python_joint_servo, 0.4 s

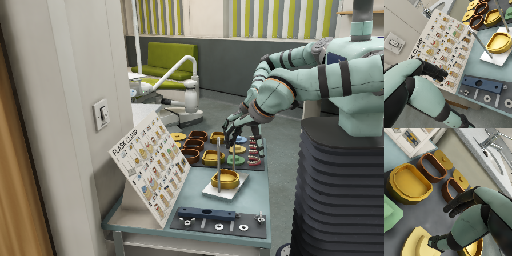R joints 60 59 -83 119 50 -86 122, 444 -188 869, 0 0 -100, 99 -13 1, 45, tips 13 10 105, 18 68 106, 3 69 106. L joints 50 104 -54 107 135 -51 -19, 437 400 1059, 0 0 -100, -77 64 0, 81, tips 13 10 103, 18 -89 104, 3 -90 105. Torso joints 297. Base. Camera 500 1138 1396, 10 -93 -35, -100 -9 -4
right.servo_j([1.047, 1.026, -1.446, 2.082, 0.869, -1.499, 2.129])
right.gripper.move(0.045)
right.move_thumb(0.013, 0.010, 0.105)
right.move_index(0.018, 0.068, 0.106)
right.move_middle(0.003, 0.069, 0.106)
left.servo_j([0.875, 1.819, -0.950, 1.859, 2.357, -0.894, -0.330])
left.gripper.move(0.081)
left.move_thumb(0.013, 0.010, 0.103)
left.move_index(0.018, -0.089, 0.104)
left.move_middle(0.003, -0.090, 0.105)
torso.move(0.297)
base.move(0.000, 0.000, 0.000)

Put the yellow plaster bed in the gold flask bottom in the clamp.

right.servo_j([0.940, 1.078, -1.479, 2.074, 0.708, -1.385, 2.118])
right.gripper.move(0.046)
left.servo_j([0.875, 1.816, -0.951, 1.857, 2.353, -0.895, -0.328])
